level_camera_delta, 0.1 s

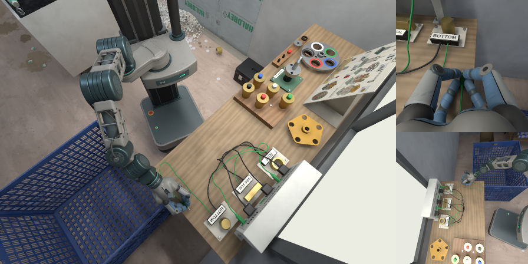R -75 807 17, 59 67 -46, -81 53 -26, 17, tips 0 -16 156, 16 0 155, 0 20 156, -19 0 156. Base. Camera 834, -2 92 39, 100 2 0

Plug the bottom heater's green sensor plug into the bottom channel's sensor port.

R500484500500500500485t500500500i500500500m500496498r504500498 B500500500
